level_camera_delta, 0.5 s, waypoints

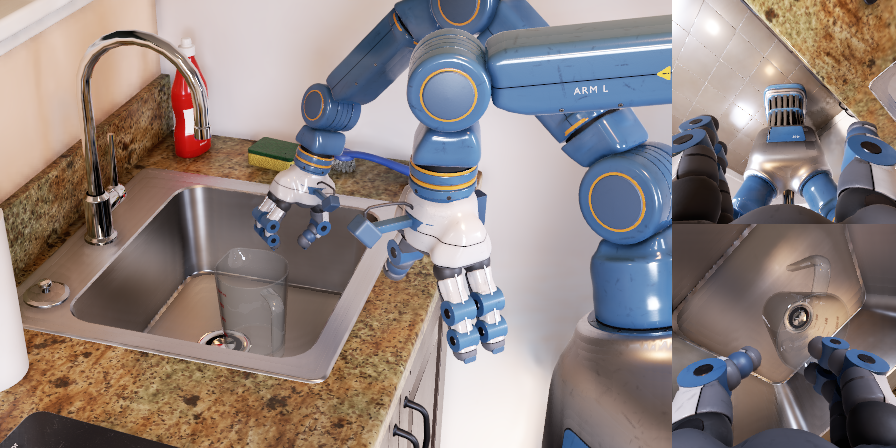R -72 832 1447, -31 94 -17, -82 -35 -44, 42, tips 0 -33 115, 15 31 118, -15 32 117. L 96 539 819, 0 100 0, -47 0 88, 115, tips 0 72 116, 15 -71 117, -15 -71 117. Camera 1766, 0 49 87, 100 0 0

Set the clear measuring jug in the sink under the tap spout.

R493548497500500501487t500507500i500493500m500493500 L500500500
